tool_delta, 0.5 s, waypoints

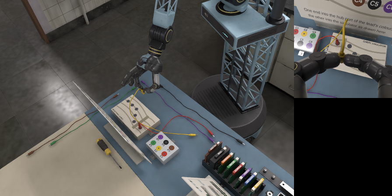R -146 931 820, -41 75 -52, -77 2 63, 4, tips 0 -17 159, 30 94 176, 0 11 161, -30 96 176. Base. Camera 1157, -10 77 63, 99 13 0

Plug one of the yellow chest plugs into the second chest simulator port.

R484526618505519489496t500513492i500500500m500479486r500500500 B500500500
